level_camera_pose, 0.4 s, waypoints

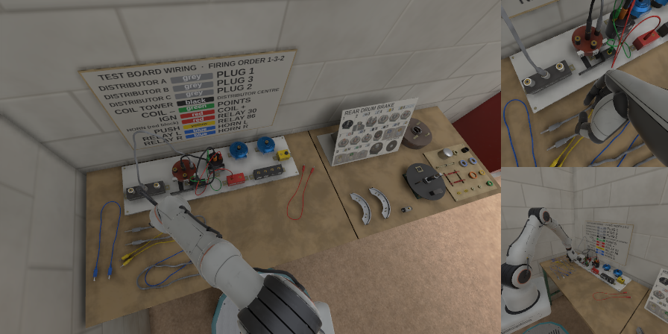R -253 918 204, -57 79 -23, 47 54 69, 7, tips 24 46 154, 25 87 157, 9 62 105, -14 57 94, -30 56 84. Base. Camera 989, 10 89 44, 99 -11 0
R437730301443579477547554569007t500500500i500500500m500500500r500500500l500500500 B500500500

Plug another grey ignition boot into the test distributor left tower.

R427732298463590476519533592007i500499500m500501500r500500499
